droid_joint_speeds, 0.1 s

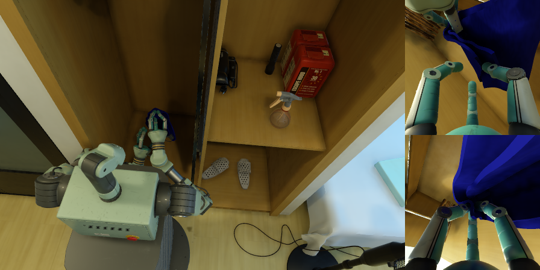R joints 16 16 -48 113 -67 -47 -9, 536 -40 953, 90 18 41, -6 96 -28, 2, tips 0 -9 147, 9 5 148, -6 4 147. L joints 46 9 -118 63 53 129 -30, 522 18 808, 73 -20 65, 10 -91 -40, 42, tips 0 30 147, 25 -14 147, -25 -15 147. Torso joints 302. Camera -264 -253 2003, 55 -2 -83, 6 -100 6

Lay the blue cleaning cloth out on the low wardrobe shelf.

[0.00, 0.00, 0.00, 0.00, 0.00, 0.00, 0.00, 0.71, 0.000, 0.000, 0.000, 0.000, 0.000, 0.000, 0.000, 0.000, 0.000, 0.05, -0.11, 0.01, -0.10, 0.10, -0.03, 0.13, 0.70, 0.000, 0.000, 0.000, 0.000, 0.000, 0.000, 0.000, 0.000, 0.000, 0.000]
